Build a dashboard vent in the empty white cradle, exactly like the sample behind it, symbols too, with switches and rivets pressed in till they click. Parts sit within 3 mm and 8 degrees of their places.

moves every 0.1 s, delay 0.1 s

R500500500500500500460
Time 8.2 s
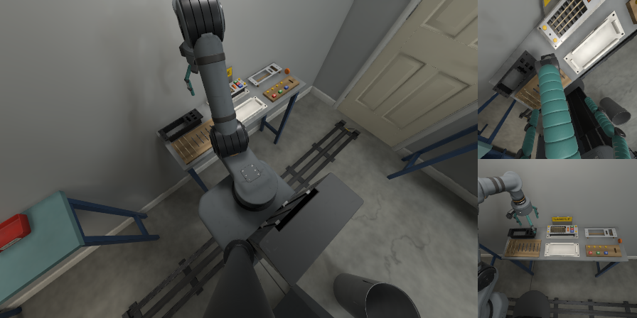C565 R462637409500600501576500564128e481548355

R497503499500499500460
R492508496500497500460
R482517492500493500460
R473527488500489500460
R468533486500487500460
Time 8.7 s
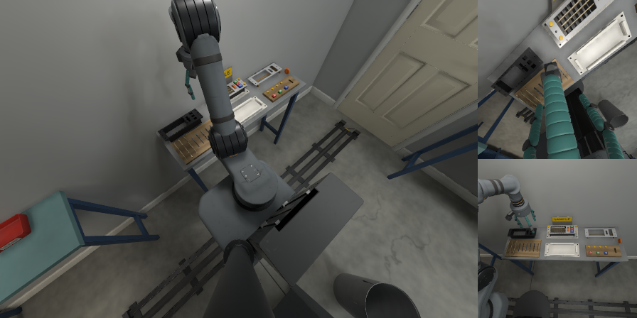C565 R456643406500600500571500570099e478548355

R465534485500487500460
R466534485500487500460
R466535485500486500460
R465535485500486501500
R465534485501486501500
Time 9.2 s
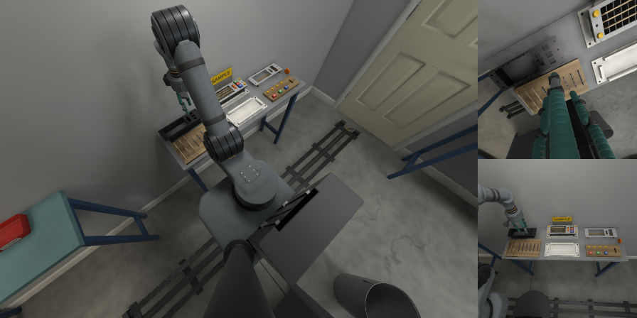C565 R440660399501600500553500585058e465555357

R468534486501487501500
R472534488500489501500
R480532492500492501500
R489529496500495501500
R495522498
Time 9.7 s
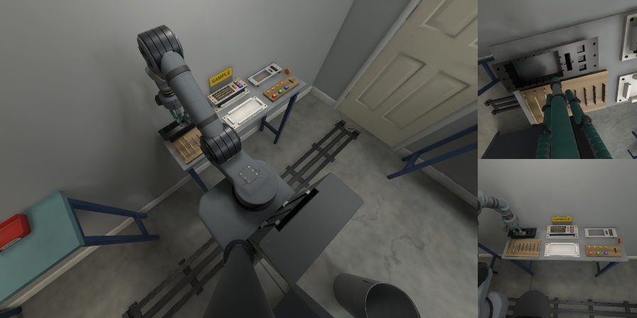C565 R424679392500600500534500594036e451565358

R499514500
R500507500
hold
hold
hold
hold
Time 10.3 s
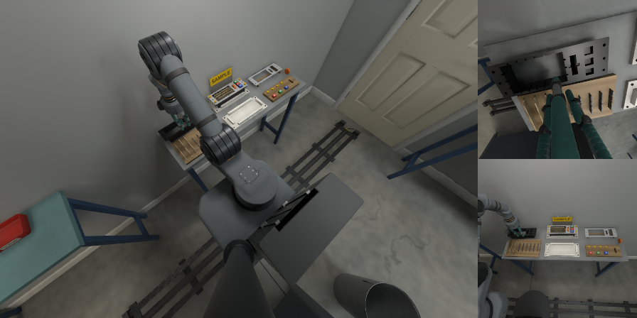C565 R422686391500600500532500595036e449569360

R499504500
R499509500501500500500
R499514500
R500516500
R500513500
R500509500500499500464
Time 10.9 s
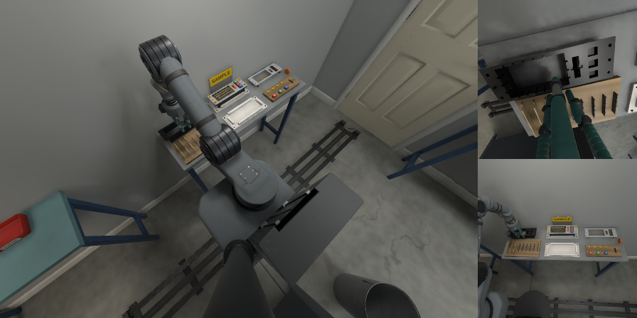C565 R422691391500600500532500595036e447573362

R499504500
R499502500
hold
hold
hold
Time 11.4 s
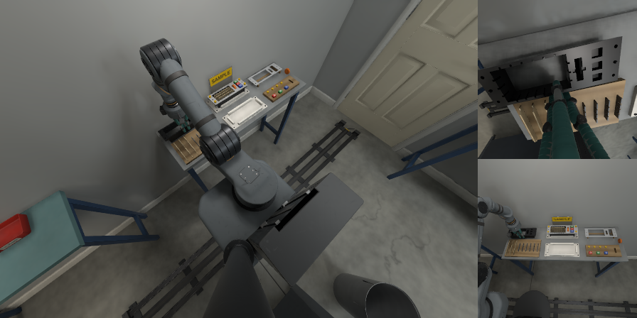C565 R422694391500600500531500595016e446574362

hold
hold
R500498500
R500491500
R500481500
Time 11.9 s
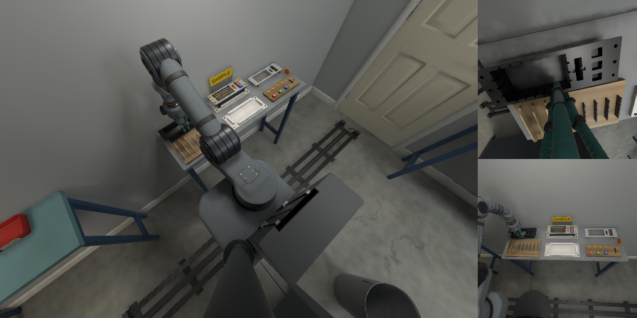C565 R422694391500600500531500595014e446574362

R502466501
R506454502
R520457506
R536469511
R548484515
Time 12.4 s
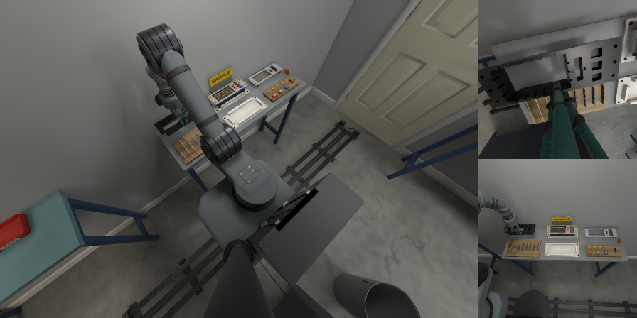C565 R424678392500600501531499595014e453563358

R551495516500501500500
R552500516
R552499515
R553499516
R553499516
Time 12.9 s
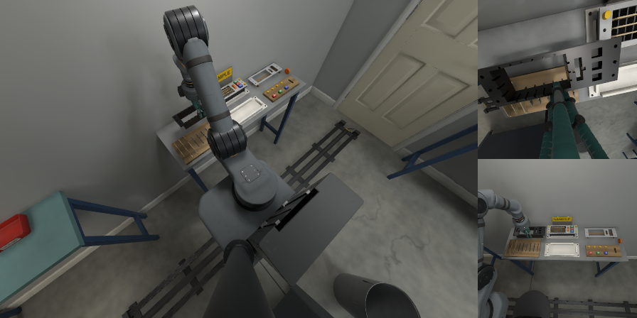C565 R453672401499600500532500595013e471557363

R552499516
R551499516500501499500
R552499516
R552499516
R552499516
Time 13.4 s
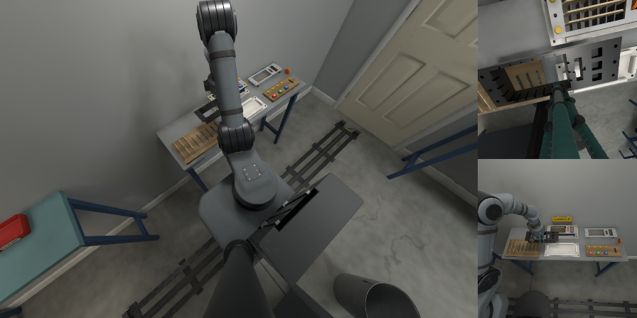C565 R481673410500600500532500595013e489556370

R552499516
R550500516
R548502515501501500500
R540509513
R530517509
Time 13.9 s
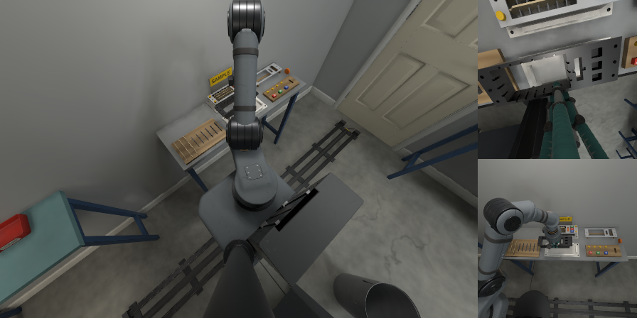C565 R509673418500600500533500595013e508558376

R517520505
R508519503
R502514501
R500508500
R500503500
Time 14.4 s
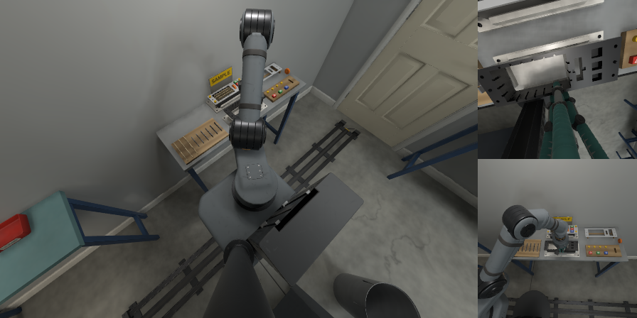C565 R518682421500600500533500594013e514565381

R500500500
hold
hold
hold
R502503501501499501500
R504507501
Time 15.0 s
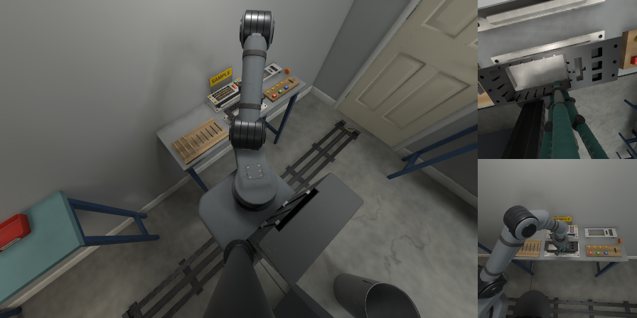C565 R518684421501600500533500594013e514566382

R504509501
R502509501
R500510500
R500511500500500501512
R501507500
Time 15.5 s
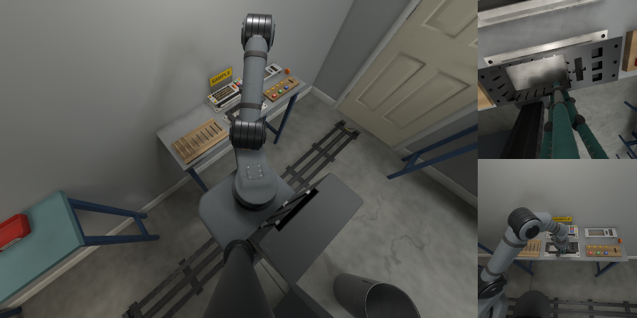C565 R519689422500600501532499595014e515569384

R501502500
hold
hold
hold
hold
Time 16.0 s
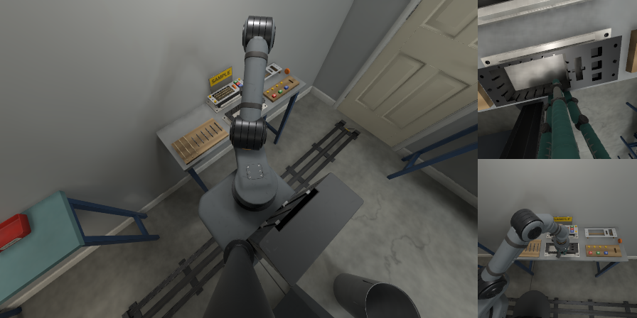C565 R519691421499600501532500595026e516570385

R500493500
R498484500500499500493
R491475496500497499500
R482472492500495499500
R469481486499492500500
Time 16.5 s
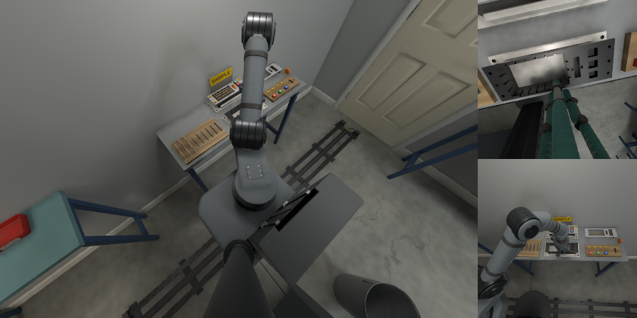C565 R518685421499600501531499595021e514566382

R459493481499488500500
R455500479499487500500
R453501479500487500500
R454500479500487500500
R455500479499487500500
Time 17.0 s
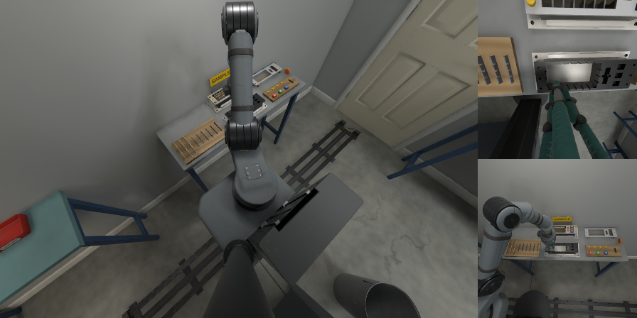C565 R499680412500600501513499599019e500559375

R455500479499487500500
R455501479499487500500
R460506482500488500500
R467513485500490500500
R481520491
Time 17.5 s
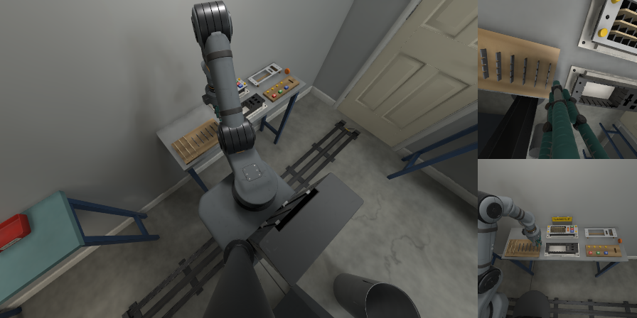C565 R475680401500600500488500599019e483557370

R494523497
R500518500500500501500
R501511500
hold
R500501500
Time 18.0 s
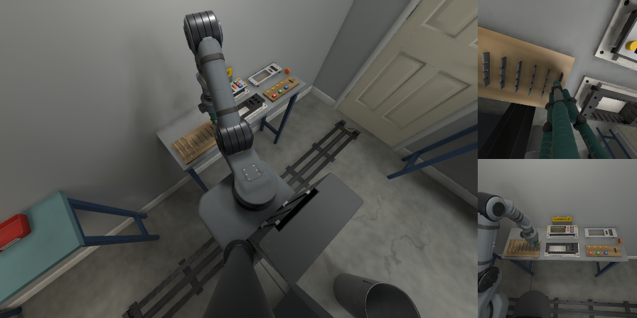C565 R468690398500600500482500598019e477564373

hold
hold
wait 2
R500504500
R500508500
R500509501
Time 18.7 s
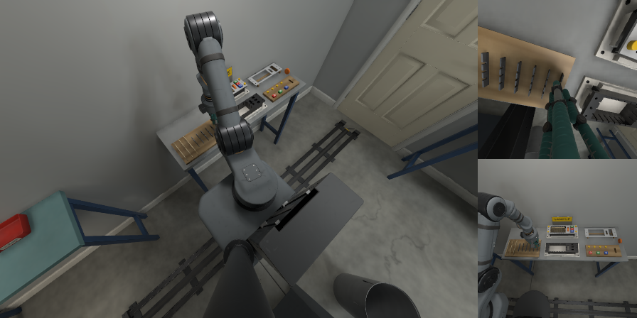C565 R468691398500600500482500598019e477564374

R500507501500500500481
R500504500
R501502500
hold
hold
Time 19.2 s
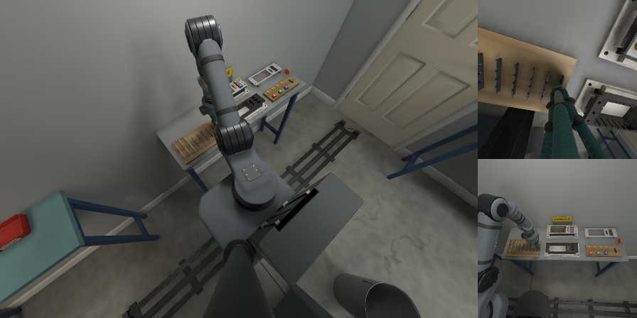C565 R468695398500600500482500598009e477567376

hold
R500499500
R500493500
R500485500
R503472501
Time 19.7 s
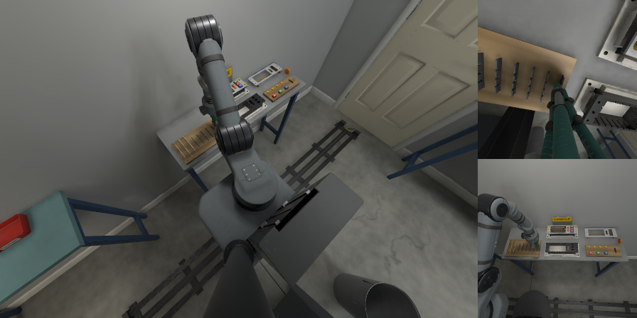C565 R468693398500600500482500598007e477566375

R508464504
R520470512
R531482521
R537492526
R536498524
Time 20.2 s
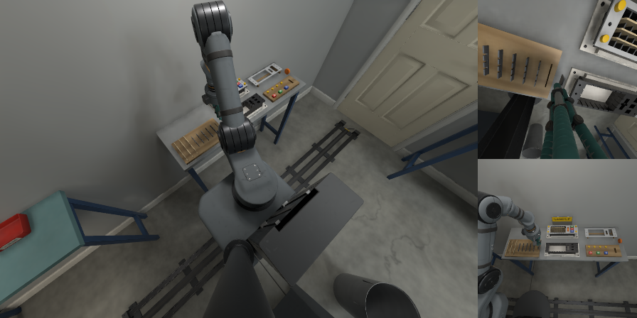C565 R474680402500600501482499598007e486557371

R531500520
R526500517
R521502514
R515504510
R509505506
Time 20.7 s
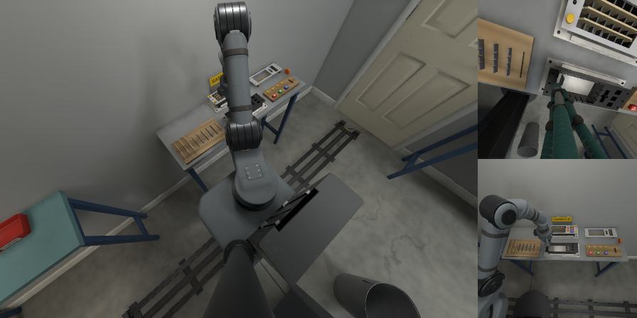C565 R491678413500600500482500598007e498560376

R503505502
R500503501
hold
R500500500
hold
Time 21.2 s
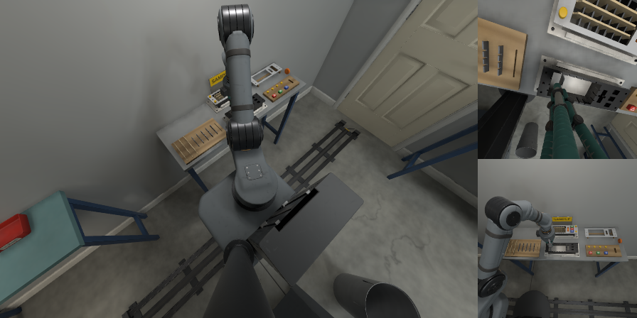C565 R494681415500600500482500598007e499561378

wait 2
R499501500500499500500
R499502500
R498503500
R499504500
R500504501
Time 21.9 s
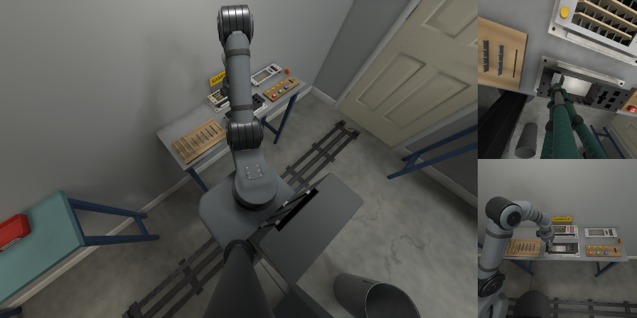C565 R494681415500600500481500598007e499562378

R500504501
R500505500
R500505500
R500505500
R500505500
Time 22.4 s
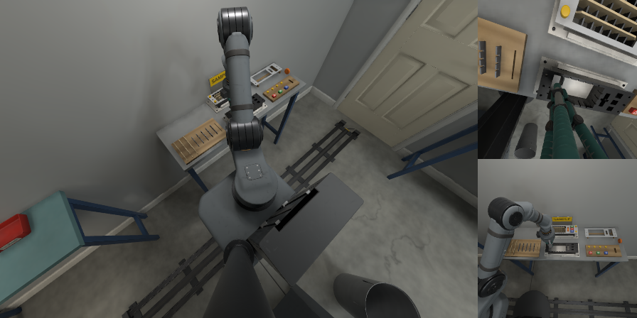C565 R494684415500600500481500598007e498563379

R500505500
R500505500
R500505500
R500505500
R500504500500500500510
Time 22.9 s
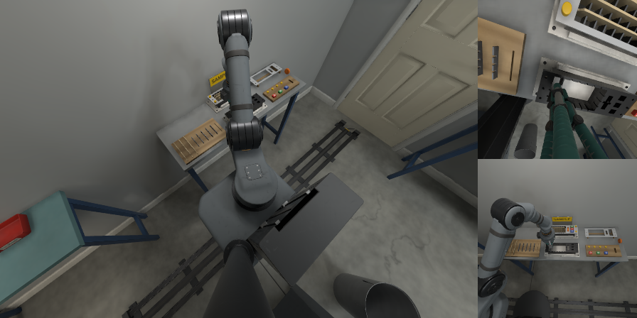C565 R493687415500600500481500598007e498565381

R501503500500500500505
hold
hold
hold
hold
hold
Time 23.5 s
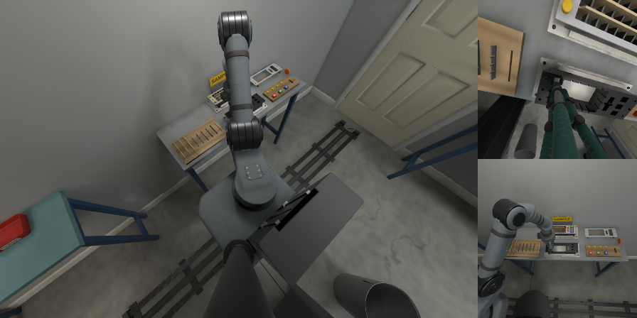C565 R494688415500600500481500598013e498566381

R499491499
R495484497500500500507
R480486486
R465494475
R456498469
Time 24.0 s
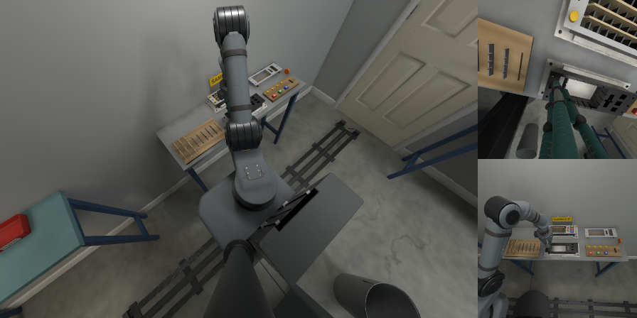C565 R488683411500600500481500598020e495562378

R455500468
R456501469
R460503471
R470511478
R481519487
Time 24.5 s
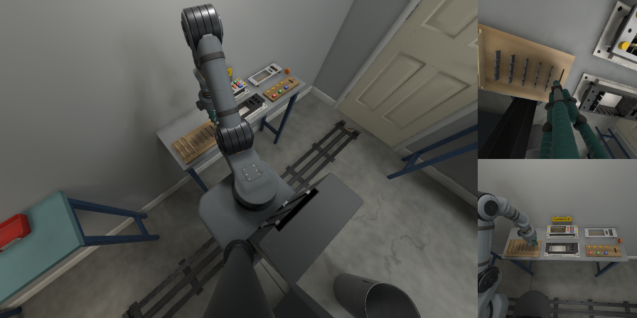C565 R465684395500600501481499598020e478558369

R492518494
R498512499
R500506500
hold
hold
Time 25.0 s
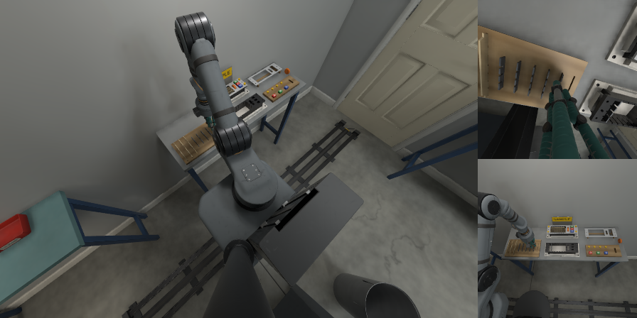C565 R462691393500600500481500598020e472563371

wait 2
R500504499
R500508499
R500508500
R499506501500501500481
R500504500
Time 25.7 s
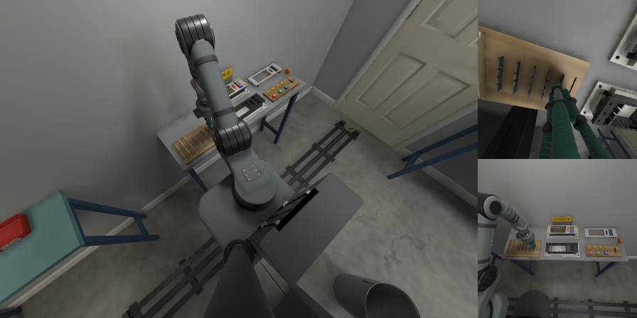C565 R462693392500600500481500598020e472565372

R500502499
hold
hold
hold
R500499500
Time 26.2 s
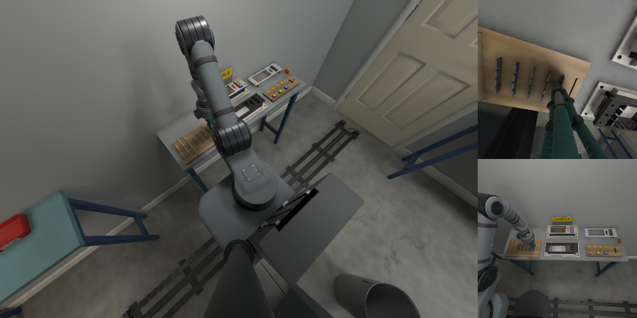C565 R462695392500600500482500598008e471566373

R500493500
R500484501
R503471502
R508463506
R521470515
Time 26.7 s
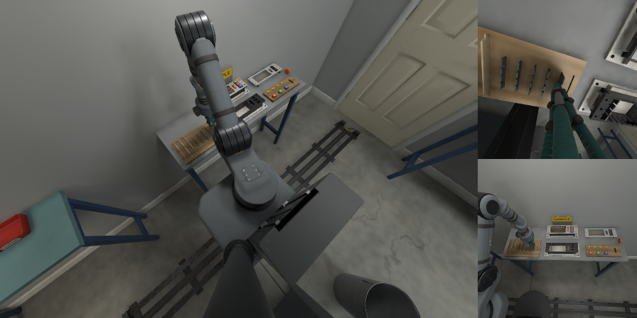C565 R462688393500600500482500598007e474561369

R533483524
R541494529
R542499530
R539500528
R536500526501499500500
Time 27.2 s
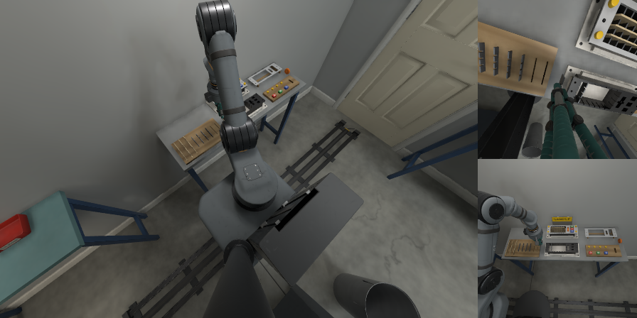C565 R479679405500600499482500598007e488557371

R532500523
R528501520
R521502515
R515504511
R509505507
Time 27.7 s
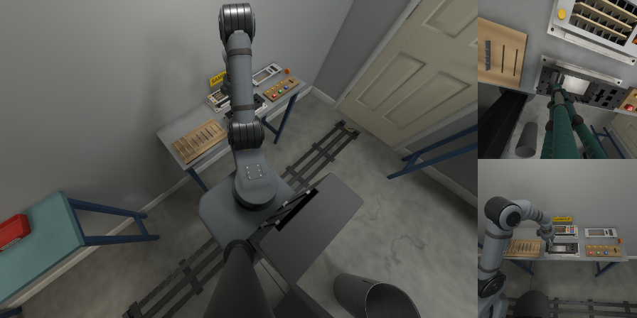C565 R494679416499600500481500598007e500561378

R504505503
hold
hold
hold
hold
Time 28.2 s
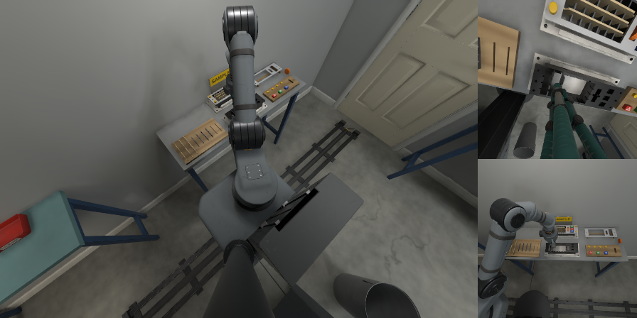C565 R498681418500600500481500598007e502563379

R499501500
hold
R500500500
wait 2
R500502499
R499504499
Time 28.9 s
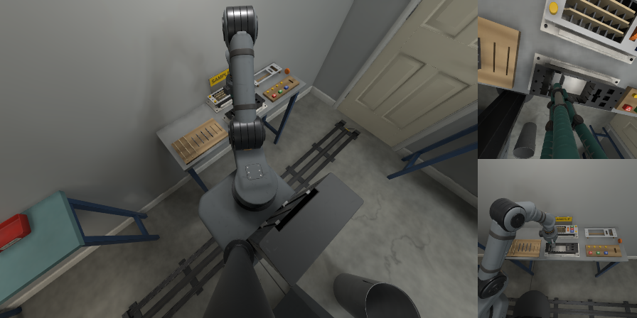C565 R498681418500600500481500598007e502563379

R499504500
R499503500
R500504500
R500505500
R500505500
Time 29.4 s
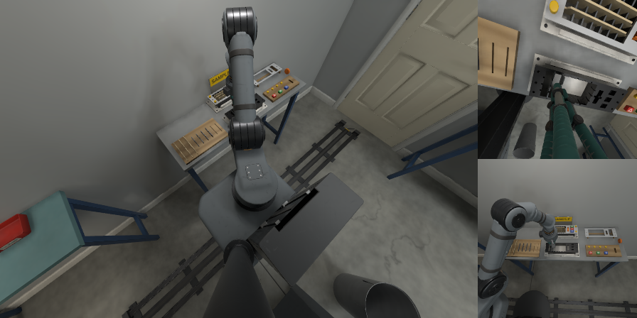C565 R497683418500600500481500598007e501564380

R500505500
R500505500
R500505500
R500505500
R500505500
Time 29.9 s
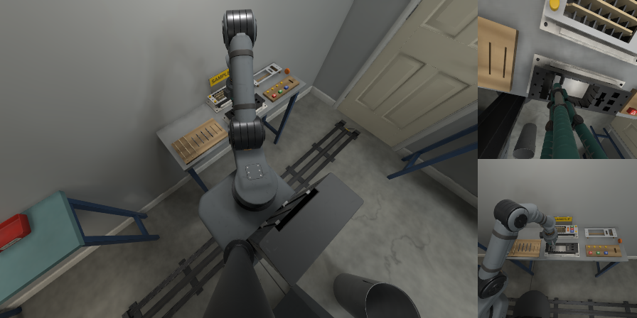C565 R497686418500600500481500598007e501566382

R500505500
R500505500500500500510
R500503500500500500505
R500502500
hold
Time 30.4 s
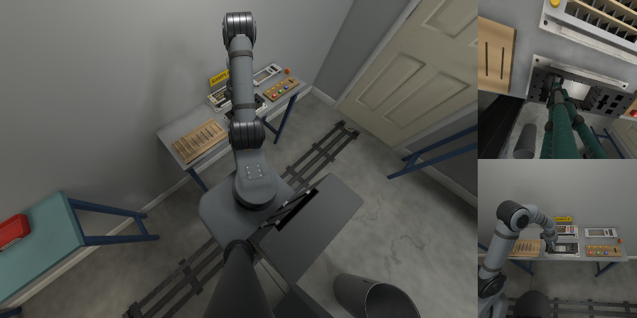C565 R497688418500600500481500598011e501567383

hold
hold
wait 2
R500493500
R497486499500500500507
R486487490
